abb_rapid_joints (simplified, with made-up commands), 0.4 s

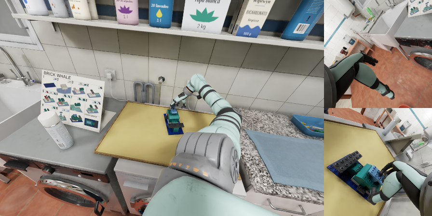R joints -28 66 48 68 134 -107 -42, 193 -690 960, -6 -3 -100, 85 52 -7, 28, tips 13 13 91, 12 70 94, 5 37 62. L joints 76 55 -53 106 90 -105 96, 541 148 1095, 0 0 -100, -100 0 0, 81, tips 13 10 103, 18 -89 104, 3 -90 105. Torso joints 289. Base. Head -66 36. Camera 69 -82 1431, 28 -74 -61, -91 -41 7
T_ROB_R: MoveAbsJ [-28.4,65.9,47.9,68.1,134.4,-107.5,-41.9], v10, fine, tool0;
T_ROB_R: g_MoveTo 27.8;
T_ROB_R: Set_thumb [13.1,12.9,90.6];
T_ROB_R: Set_index [12.3,69.9,94.4];
T_ROB_R: Set_middle [5.0,36.8,61.9];
T_ROB_L: MoveAbsJ [76.3,54.6,-52.7,106.2,89.9,-105.1,96.5], v10, fine, tool0;
T_ROB_L: g_MoveTo 80.6;
T_ROB_L: Set_thumb [12.7,10.3,103.3];
T_ROB_L: Set_index [17.8,-89.0,104.3];
T_ROB_L: Set_middle [3.4,-89.5,105.3];
Set_torso [289.1];
Set_base [0.0,0.0,0.0];
Set_head [-65.9,36.1];

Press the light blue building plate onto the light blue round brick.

T_ROB_R: MoveAbsJ [-34.9,65.7,53.7,73.9,135.1,-104.9,-34.8], v80, fine, tool0;
T_ROB_R: g_MoveTo 49.3;
T_ROB_R: Set_thumb [12.0,-4.7,104.7];
T_ROB_R: Set_index [12.3,81.2,105.2];
T_ROB_R: Set_middle [5.0,36.8,62.0];
T_ROB_L: MoveAbsJ [76.3,54.7,-52.7,106.5,89.9,-105.1,96.6], v10, fine, tool0;
Set_base [0.0,-0.1,0.0];
